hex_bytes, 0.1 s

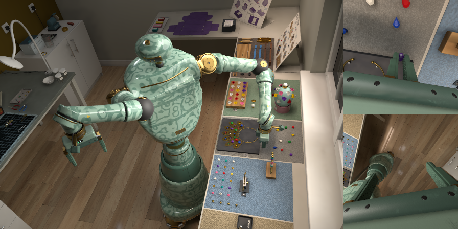R -452 812 694, 0 100 0, -90 0 -44, 110. L 314 1347 1093, 1 100 0, -30 0 -95, 11. Base. Camera 1397, -11 68 72, 99 16 0

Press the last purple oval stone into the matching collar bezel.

8008008008008008000006CD7B47BD8077F37F0FF6800800800
